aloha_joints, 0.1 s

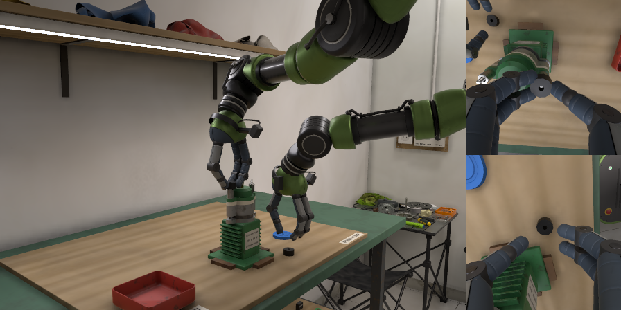R joints -19 12 68 -24 -45 -142, 570 -86 71, 0 0 -100, -99 13 0, 34, tips 0 -26 145, 12 25 146, -12 25 147. L joints -23 38 48 -35 -98 -72, 639 45 197, 0 -5 -100, 6 100 -5, 14, tips 0 16 144, 12 -15 146, -12 -15 145. Torso joints 835. Base. Camera 60 715 366, 64 -76 -12, -76 -65 0
[-0.405, 0.664, 0.842, -0.615, -1.719, -1.250, 0.11, 0.000, 0.016, 0.144, 0.012, -0.015, 0.146, -0.012, -0.015, 0.145, -0.333, 0.202, 1.180, -0.420, -0.782, -2.474, 0.27, 0.000, -0.026, 0.145, 0.012, 0.025, 0.146, -0.012, 0.025, 0.147, 0.835, 0.000, 0.000, 0.000]

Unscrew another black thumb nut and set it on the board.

[-0.360, 0.814, 0.574, -0.349, -1.911, -0.609, 0.00, 0.000, -0.016, 0.125, 0.012, 0.010, 0.133, -0.012, 0.010, 0.133, -0.331, 0.204, 1.177, -0.418, -0.781, -2.476, 0.27, 0.000, -0.026, 0.145, 0.012, 0.025, 0.146, -0.012, 0.026, 0.147, 0.835, 0.000, 0.000, -0.001]
